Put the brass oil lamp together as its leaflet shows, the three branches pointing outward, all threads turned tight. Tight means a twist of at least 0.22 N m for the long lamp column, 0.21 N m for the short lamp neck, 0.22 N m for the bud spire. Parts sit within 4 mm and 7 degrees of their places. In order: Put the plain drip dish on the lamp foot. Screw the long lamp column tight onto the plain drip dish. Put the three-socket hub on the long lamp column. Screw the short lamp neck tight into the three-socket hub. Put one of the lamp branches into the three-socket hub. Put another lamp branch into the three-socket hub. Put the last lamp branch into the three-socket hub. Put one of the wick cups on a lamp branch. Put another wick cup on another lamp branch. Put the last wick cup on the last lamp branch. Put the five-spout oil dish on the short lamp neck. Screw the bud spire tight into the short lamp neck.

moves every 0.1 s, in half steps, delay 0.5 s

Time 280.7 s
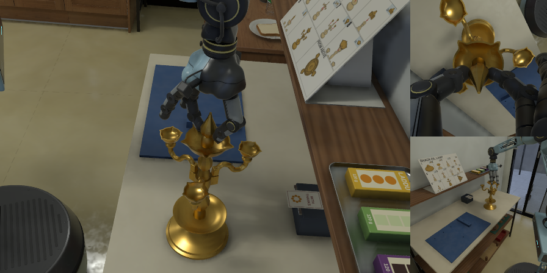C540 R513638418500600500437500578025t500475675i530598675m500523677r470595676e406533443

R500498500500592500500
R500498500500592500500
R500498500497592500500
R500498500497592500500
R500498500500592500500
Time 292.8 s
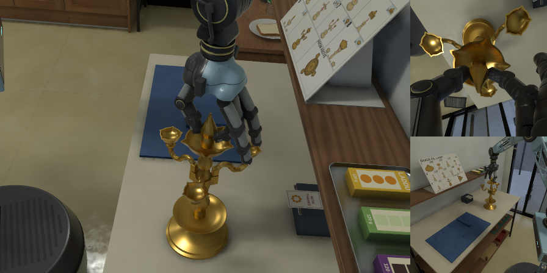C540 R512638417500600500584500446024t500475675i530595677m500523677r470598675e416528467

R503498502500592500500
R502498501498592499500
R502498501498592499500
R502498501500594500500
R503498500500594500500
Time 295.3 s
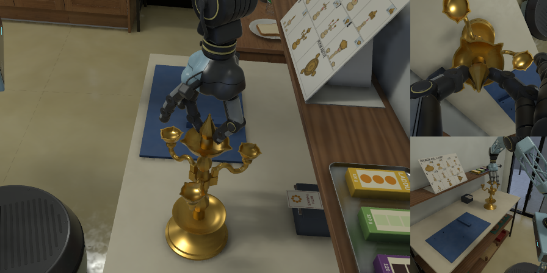C540 R513639418500600500422500563024t500475675i530595677m500522677r470598675e433537496

Rm500501500
R497498500
R497496500t500500499
R497484500t500499500m500502500
R499468502t500495500i500507497m500507500r500506497e495494506
R500454500t500491500i500517491m500512500r500514491e496494509
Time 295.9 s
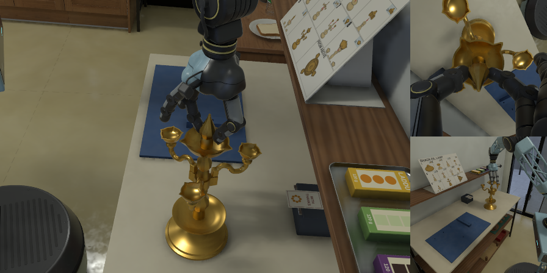C540 R513638418500600500423500564027t500473676i530595677m500523678r470598675e433537497

R497448498t500487499i500522486m500513500r500519488e492492507
R484446481t500487500i500519487m500512500r500517488
R466442458t500488500i500512491m500511500r500513490
R445448433i500509493r500508493
R433456419
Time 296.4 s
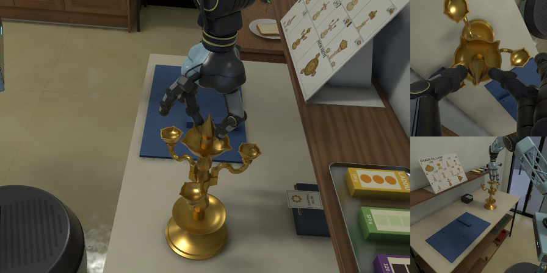C540 R512634418500600500423500564035t500469676i530598675m500528678r470601674e433537497

R433464419t500498500i500504497
R442468430
R458476449r500501499
R472484467
R486494485i500502498
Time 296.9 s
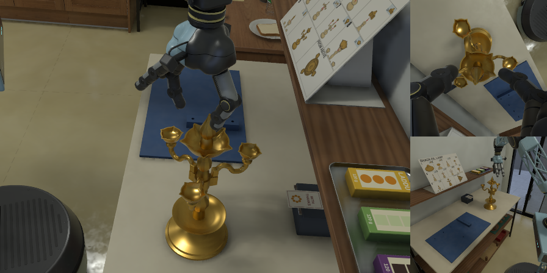C540 R502619405500600500423500564068t500453676i530623658m500544678r470623658e427531492

hold
hold
hold
Ri500503497
hold
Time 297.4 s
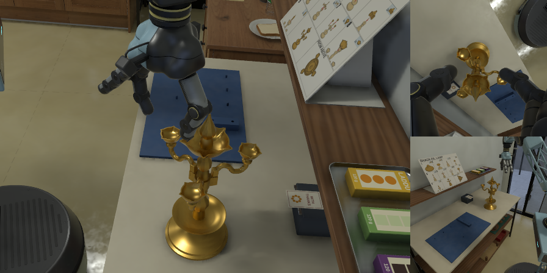C540 R492613393500600500423500564069t500453676i530623659m500545678r470624657e424529486

hold
hold
hold
hold
hold
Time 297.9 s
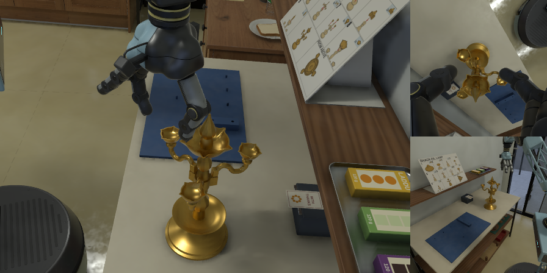C540 R491613393500600500423500564069t500453676i530623659m500545678r470624657e424529486

hold
hold
hold
hold
hold
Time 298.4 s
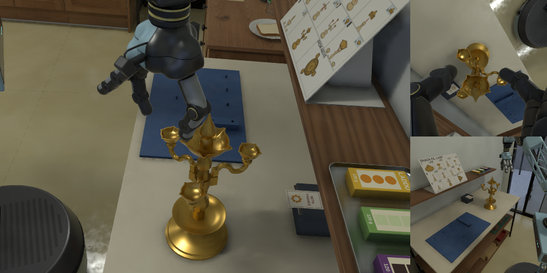C540 R491613393500600500423500564069t500453676i530622659m500545678r470624657e424529486

done
